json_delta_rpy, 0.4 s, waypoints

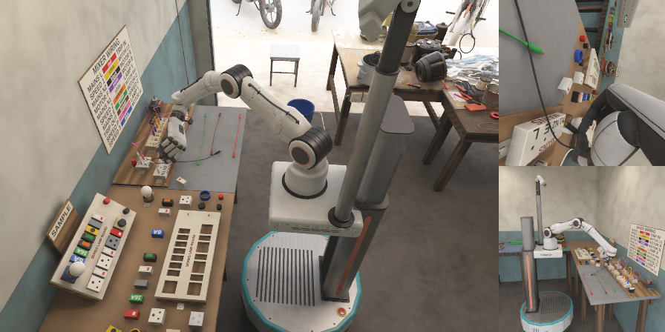R 684 -165 95, 65 52 -56, -65 76 -4, 0, tips 24 55 155, 27 73 156, 10 64 89, -15 61 79, -32 60 72. Base. Camera 186 869 1132, 7 -70 -71, -100 -9 0

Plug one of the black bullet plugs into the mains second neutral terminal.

{"arm": {"position": {"x": -79.9, "y": -4.9, "z": 15.1}, "rotation": {"roll": -3.3, "pitch": 5.2, "yaw": -10.5}, "thumb": {"thumb_x": 2.0, "thumb_y": 10.5, "thumb_z": -5.0}, "index": {"index_x": 2.0, "index_y": -9.0, "index_z": -5.0}, "middle": {"middle_x": 0.0, "middle_y": 0.1, "middle_z": 0.0}, "ring": {"ring_x": 0.5, "ring_y": -0.4, "ring_z": 0.3}, "little": {"little_x": 0.3, "little_y": -0.1, "little_z": -0.3}}}
